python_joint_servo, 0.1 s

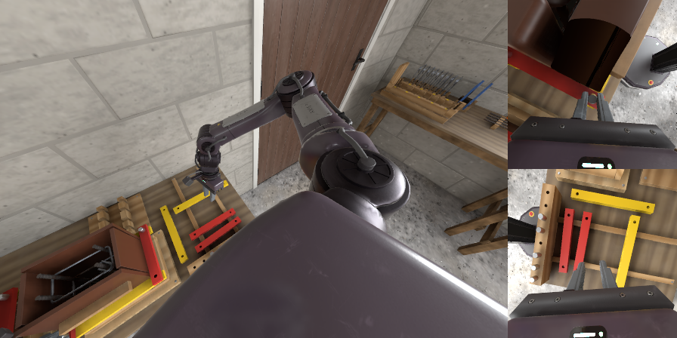R joints 84 51 -113 97 -52 3 45, 461 -197 172, 0 26 -96, 100 0 0, 27. L joints 84 64 -123 81 -42 23 28, 462 367 141, 4 -37 -93, -99 -12 0, 16. Torso joints 841. Base. Camera 103 -56 812, 38 -46 -80, -77 -64 0
right.servo_j([1.463, 0.889, -1.974, 1.694, -0.901, 0.059, 0.781])
right.gripper.move(0.027)
left.servo_j([1.471, 1.123, -2.144, 1.416, -0.732, 0.398, 0.480])
left.gripper.move(0.016)
torso.move(0.841)
base.move(0.000, 0.000, 0.000)

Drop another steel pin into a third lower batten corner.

left.servo_j([1.471, 1.121, -2.144, 1.414, -0.732, 0.400, 0.480])
left.gripper.move(0.027)
